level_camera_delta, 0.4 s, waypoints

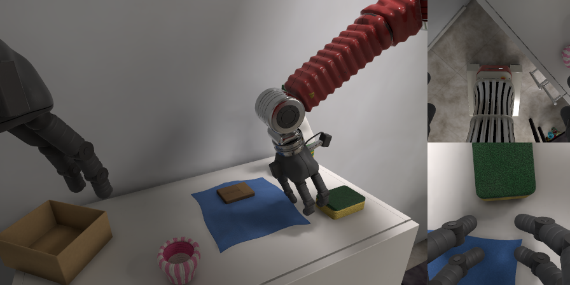R 189 382 527, 32 94 12, 34 0 -94, 35, tips 18 -28 147, 18 23 147, -18 23 147, -18 -23 147. L -166 151 182, 0 100 0, 37 0 93, 126, tips 18 74 147, 18 -74 147, -18 -74 147, -18 74 147. Camera 427, -2 40 92, 100 5 0

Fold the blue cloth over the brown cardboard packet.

R501503500500500500488t500507499i500492498m500492498r500508498 L500500500
